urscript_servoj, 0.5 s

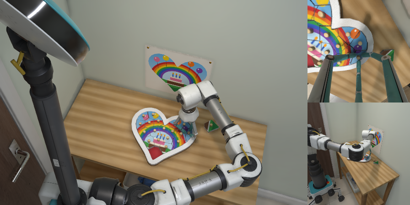R joints 90 63 -82 99 -99 94 -65, 540 -333 37, 3 -10 -99, 16 -98 10, 21, tips 0 -17 199, 14 8 199, -15 8 200. Torso joints 257. Base. Camera -310 -299 1472, 56 9 -82, 19 -98 2
servoj([1.5752, 1.1056, -1.4374, 1.7222, -1.7231, 1.6386, -1.1269])
rq_move(225)
set_thumb([0.000, -0.017, 0.199])
set_index([0.014, 0.008, 0.199])
set_middle([-0.015, 0.008, 0.200])
set_torso([0.257])
set_base([0.000, 0.000, 0.0000])

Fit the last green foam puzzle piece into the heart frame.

servoj([1.6005, 1.1053, -1.4138, 1.6171, -1.6878, 1.6742, -1.2348])
rq_move(223)
set_index([0.015, 0.008, 0.199])
set_middle([-0.015, 0.009, 0.200])
